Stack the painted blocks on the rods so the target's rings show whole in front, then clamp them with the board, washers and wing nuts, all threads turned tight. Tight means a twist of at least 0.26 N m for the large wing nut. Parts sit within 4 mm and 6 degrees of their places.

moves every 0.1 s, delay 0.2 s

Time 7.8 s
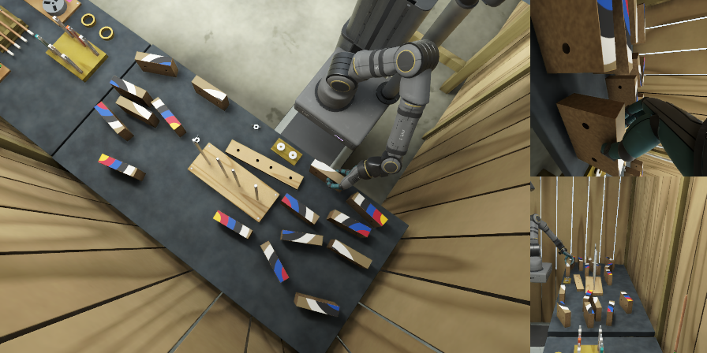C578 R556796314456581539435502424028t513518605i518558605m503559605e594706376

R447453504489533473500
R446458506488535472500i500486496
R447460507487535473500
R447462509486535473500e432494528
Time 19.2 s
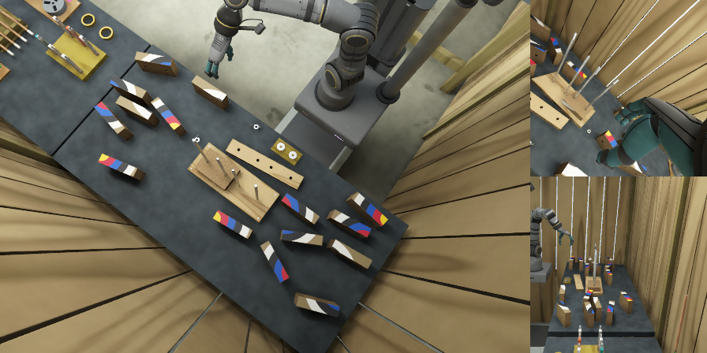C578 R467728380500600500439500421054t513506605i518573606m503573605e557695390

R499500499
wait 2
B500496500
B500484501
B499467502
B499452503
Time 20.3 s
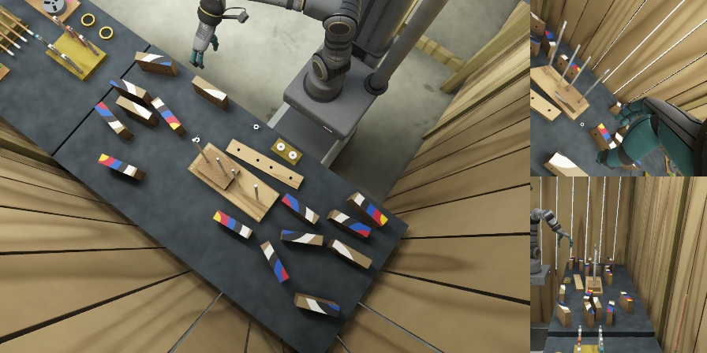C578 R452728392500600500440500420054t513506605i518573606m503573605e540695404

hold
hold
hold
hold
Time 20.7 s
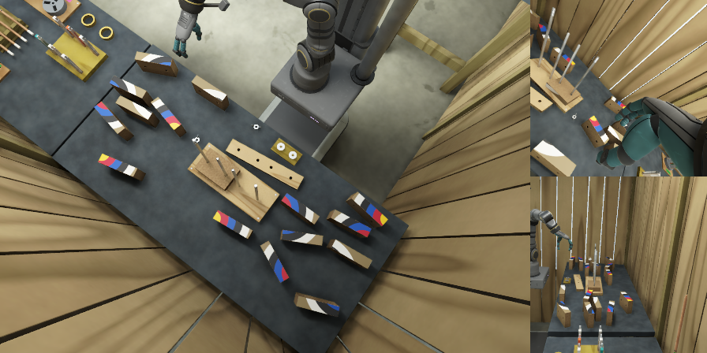C578 R445728397500600500440500420054t513506605i518573606m503573605e535695408

hold
hold
hold
R508504489500499498500
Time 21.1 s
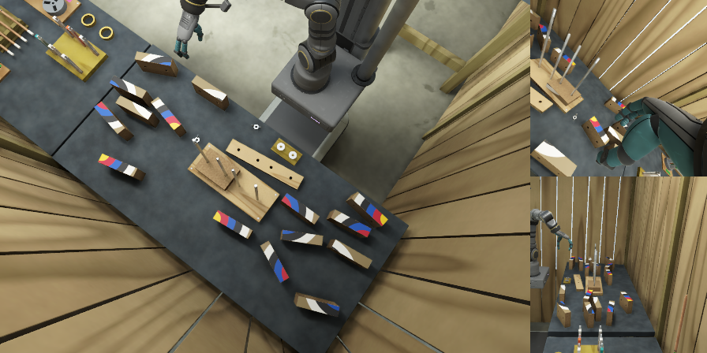C578 R445728396500600500440500420054t513506605i518573606m503573605e535695408

R517510476500497497500
R529517458500495494500
R537523444500494493500
R543526437500493491500e529507463
R545528433501493491500e530509464
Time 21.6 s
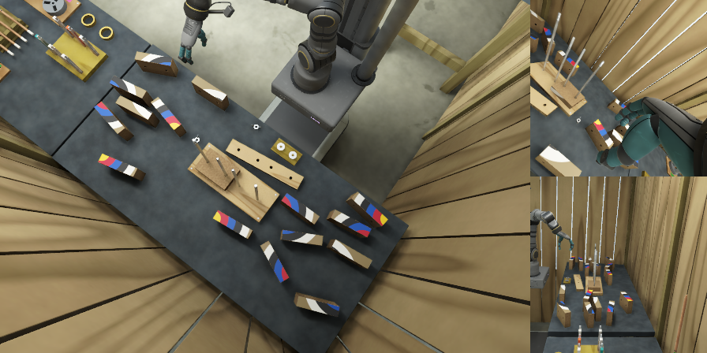C578 R451731389503600500442502418054t513506605i518573606m503573605e539695401

R547528433501493491500e531511468
R548529433500493492500e531512474
R549529435500493492500e531512479
R550530436499493492500e530512484
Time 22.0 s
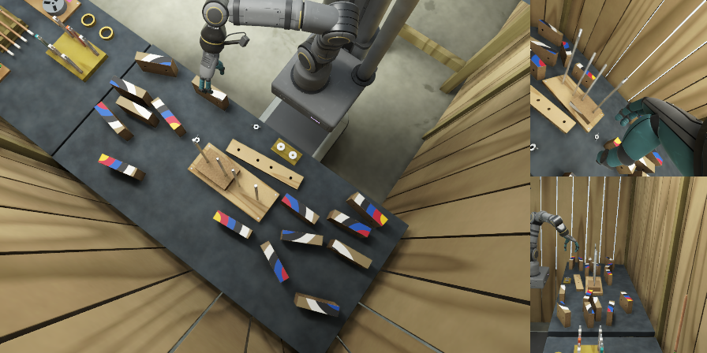C578 R467741366513599502450508414054t513506605i518573606m503573605e549699390

R550530436500494492500e527511488
R550531436499494492500e524511491
R549532436499494493500e519509493
R548532436498494493500e514508494
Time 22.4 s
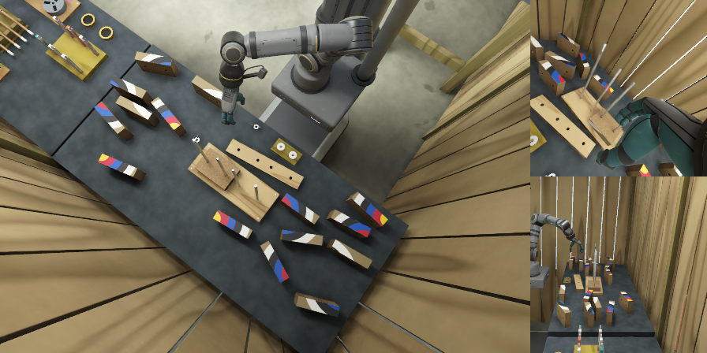C578 R483750346521598503457512411054t513506605i518573606m503573605e558702386

R546533435498493493500e507505493
R544533434498493493500e501505490
R542534432497493492500e495506485
R540534431497493492500e492509479
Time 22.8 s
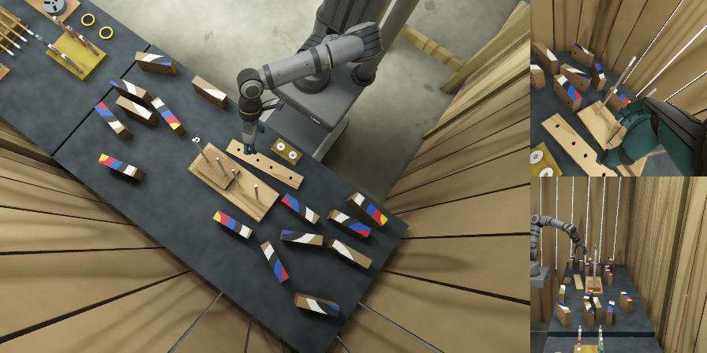C578 R496759328527596503463514408054t513506605i518573606m503573605e561704383

R538534430496494492500e491514472
R537533429495494492500e492519467
R536533428494494492500e493525463
R535533428493493492500
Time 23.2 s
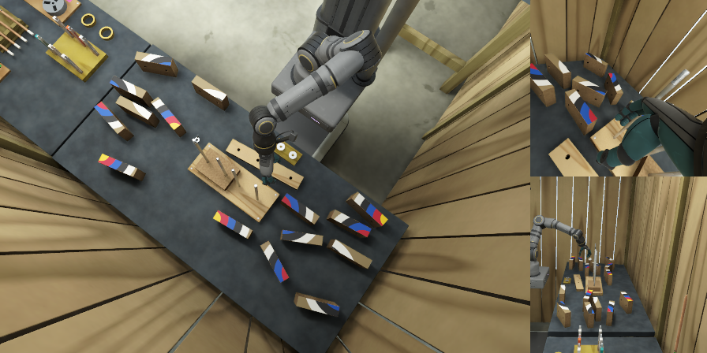C578 R509770307535594503471514405054t513506605i518573606m503573605e559708375

R534534428492494493500
R534534428491494493500
R535535429491495493500
R534536432490495493500
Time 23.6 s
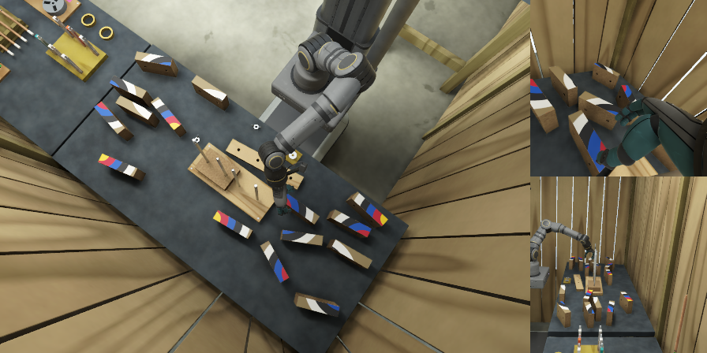C578 R521780285542591501479510403054t513506605i518573606m503573605e557718363

R529535444491496494500
R521531459
R512521476495499497500
R505511488
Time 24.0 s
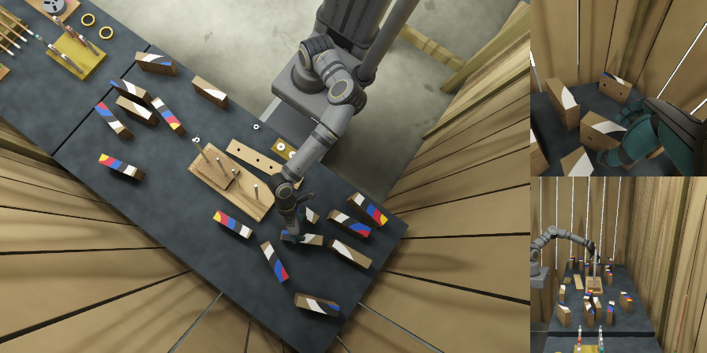C578 R532791265548588495485503401054t513506605i518573606m503573605e554730354

hold
hold
hold
hold
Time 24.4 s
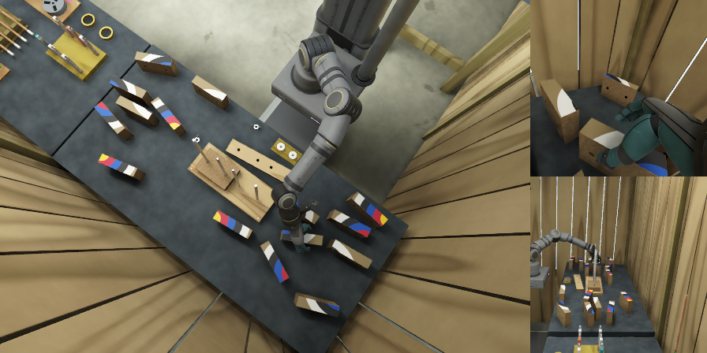C578 R534796260550586493485500401054t513506605i518573606m503573605e553733352

hold
R499498501
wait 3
R498506502t500502500i500498500m500497500
R498513502t500504500i500496500m500495500
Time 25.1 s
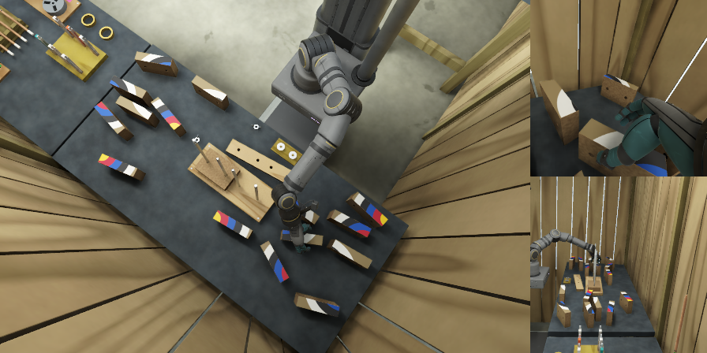C578 R534795260550586493485500401054t513506605i518573606m503573605e553733352

R498517502t500504500i500496500
R499516501t500504500i500496500m500495500
R499511501t500504500i500495500m500495500
Rt500504500i500495500m500495500
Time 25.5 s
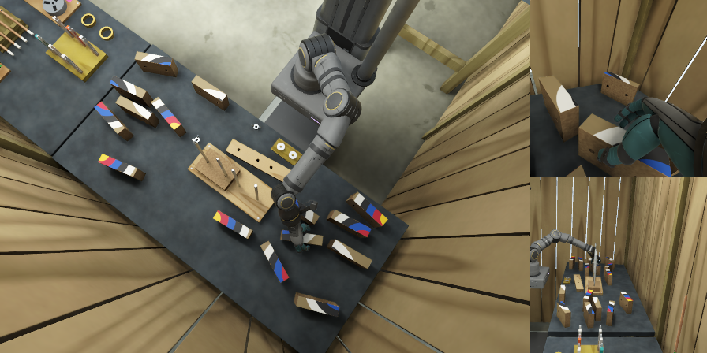C578 R534799261550587493485500401046t513510605i518569606m503568605e553734352

Rt500504500i500495500m500495500
Rt500504500i500494500m500495500
Rt500504500i500494500m500495500
Rt500504500i500494500m500495500
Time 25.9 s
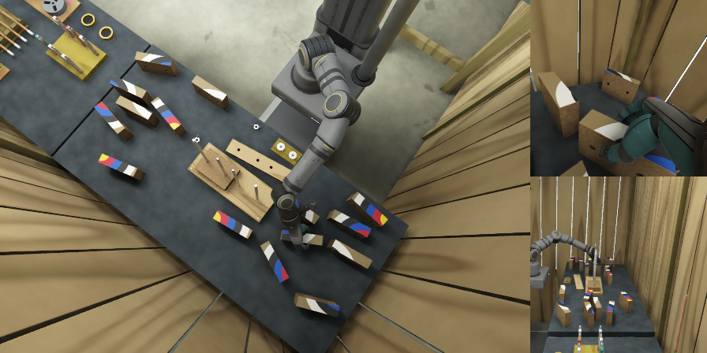C578 R534801261550586493485500401034t513514605i518562606m503561605e553735351

Rt500504500i500494500m500498500
R499498501500499501500t500504499i500497499
R500490501500499502500t501514497i500492497m500496498
R501477501499497505500t502522494i499487496m500493498
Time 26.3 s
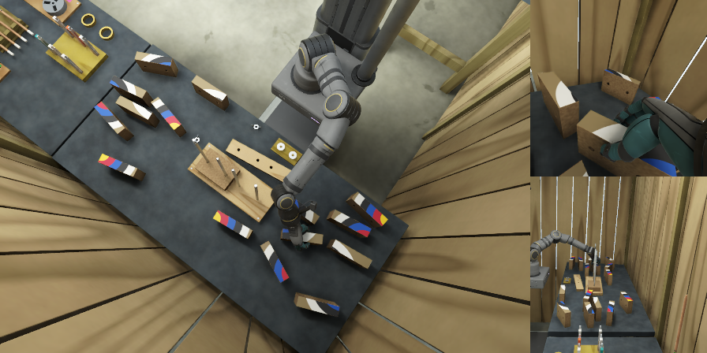C578 R533801261550587493485500401031t513515605i518558606m503559605e553735351

R504454503498493512500t502524493i499485495m500492497
R506435507498488521500t502524493i499484495m500492497
R507421515499484528500m501491497
R506417523501481532500
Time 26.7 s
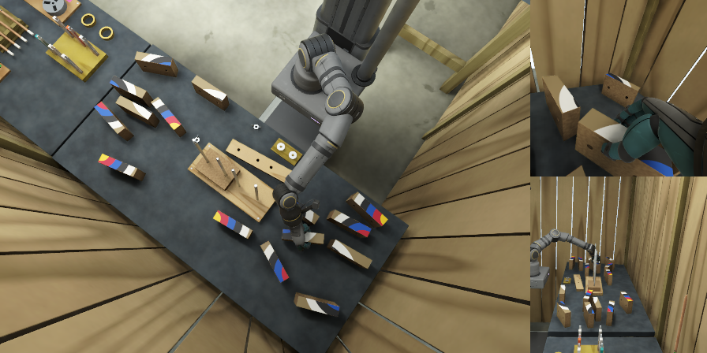C578 R534791261541591494491498400028t513518604i517558605m503559605e556731354

R503419532504479533500
R498423540507479534500
R493429547510479533500
R489435553512480532500
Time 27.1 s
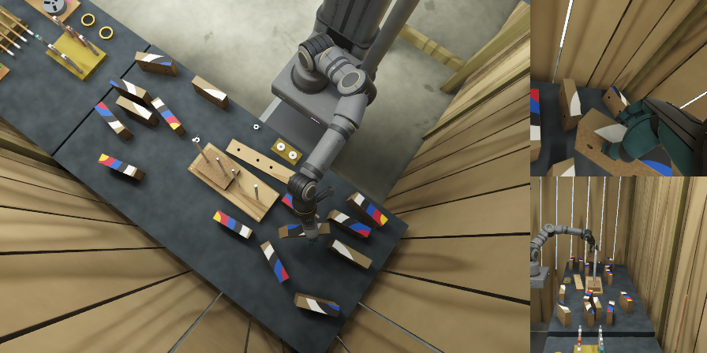C578 R535764271503600503516502401028t513518604i518558605m504559605e562721363

R484441558514480530500
R479448562516481530500
R473454565518482529500
R467460566519482529500
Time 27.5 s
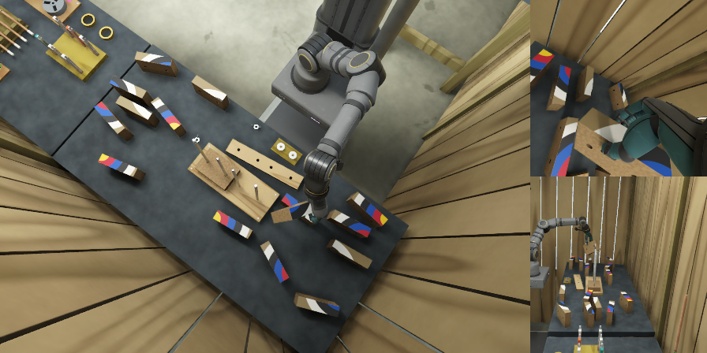C578 R530747287473596512530520407028t513518604i518558605m504559605e566714372

R461465565520481530500
R455470563520480531500
R448476557520478533500e514494524
R443481551520476533500e514497522
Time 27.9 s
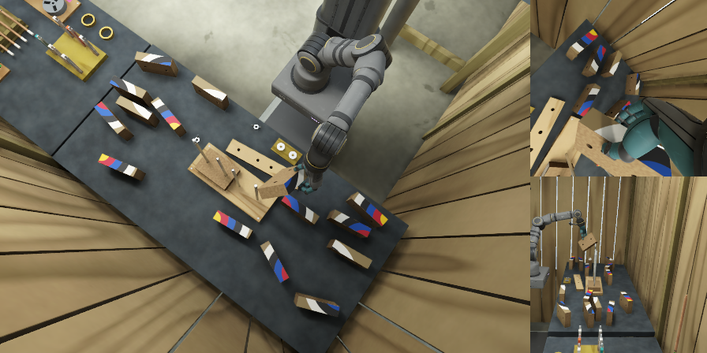C578 R516734309438576521537551423028t513518604i518558605m504559605e569709381

R439486542519474533500e513498519
R437490534518472533500e509497519
R436494526518470532500e505496518
R436497521519468531500e500493517
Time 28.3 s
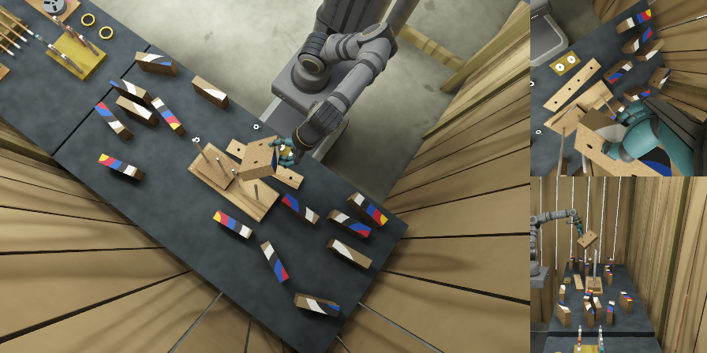C578 R500729321415550514534574442028t513518604i518558605m504559605e573708388

R435500518520468529500e494491516
R434503517521468528500e488488515
R432507519522468527500e481486515
R432510522524470526500
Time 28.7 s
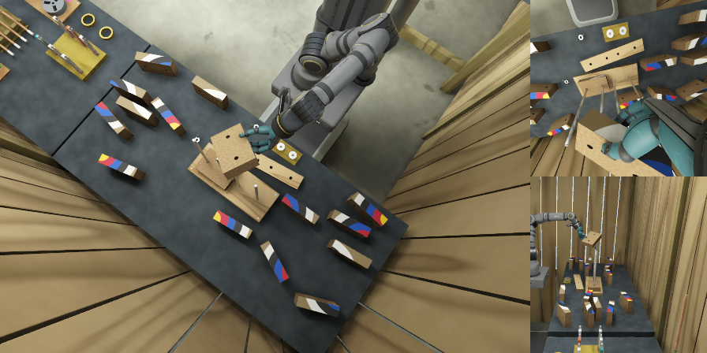C578 R479728326403521490523592468028t513518604i518558605m504559605e571705393

R440513522522475522500
R453515520518481517500
R470512513512489510500
R484508508506494505500
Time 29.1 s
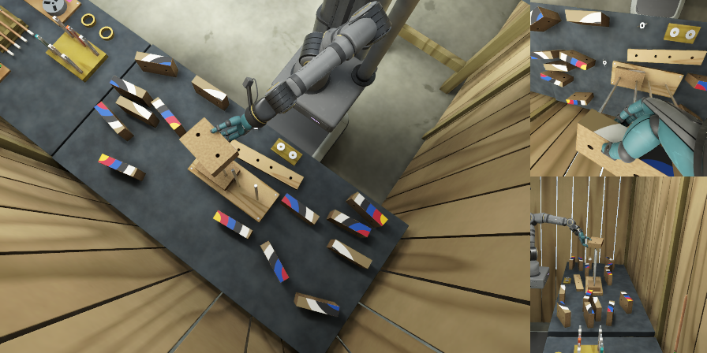C578 R459731332407502463503600497028t513518604i518558605m504559605e564701397

R494503503
hold
hold
hold
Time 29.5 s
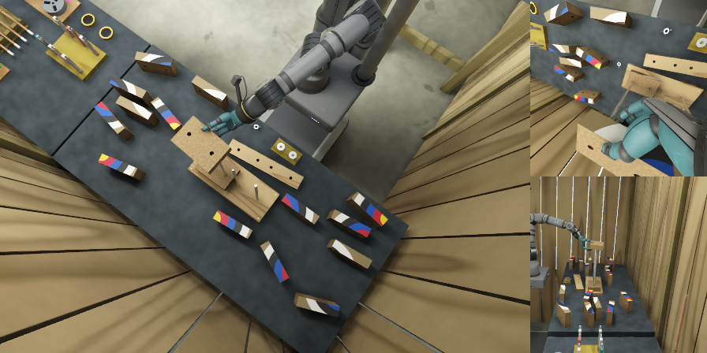C578 R457733334408500460500600500028t513518604i518558605m504559605e562700398

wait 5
R499501500499499501500t504523493m499491497
R499503500497497501500
R499504500496495501500
R500505500496494501500e495496513
